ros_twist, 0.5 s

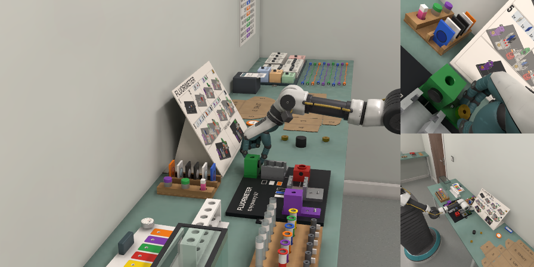R 580 -452 23, 0 0 -100, 100 0 0, 15, tips 13 32 124, 23 64 125, 5 61 125, -10 40 62, -21 39 55. Base. Camera 577 1108 670, 10 -94 -34, -99 -10 -3

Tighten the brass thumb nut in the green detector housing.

twist: {linear: {x: 0.000, y: -0.001, z: 0.001}, angular: {x: 0.00, y: -0.01, z: -0.34}}
gripper: {position: 0.000}
thumb: {thumb_x: 0.004, thumb_y: -0.001, thumb_z: 0.001}
index: {index_x: 0.001, index_y: -0.002, index_z: 0.000}
middle: {middle_x: 0.001, middle_y: 0.001, middle_z: -0.001}
ring: {ring_x: 0.000, ring_y: 0.001, ring_z: -0.007}
little: {little_x: -0.002, little_y: 0.002, little_z: -0.006}
cmd_vel: {linear: {x: 0.000, y: 0.000}, angular: {z: 0.000}}
